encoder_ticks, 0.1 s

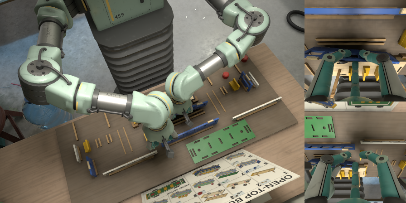R joints 104 18 -113 85 -101 87 -23, 546 -81 150, 0 0 -100, -50 -86 0, 26, tips 0 -21 146, 18 11 146, -18 11 147. L joints 85 17 -100 98 -120 96 -8, 448 28 68, -9 0 -100, 50 -87 -4, 25, tips 0 20 147, 18 -10 147, -18 -10 147. Torso joints 426. Base. Camera 781 -131 914, -44 9 -89, 38 92 -9
3227,2254,762,3019,902,3033,1791,26,0,-21,146,18,11,146,-18,11,147,3020,2243,916,3167,678,3144,1957,25,0,20,147,18,-10,147,-18,-10,147,426,0,0,2048

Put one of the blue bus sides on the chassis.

3227,2254,762,3019,902,3033,1791,26,0,-21,146,19,11,146,-18,11,146,3029,2235,914,3193,651,3143,1994,25,0,21,147,18,-11,147,-18,-10,147,426,0,0,2048
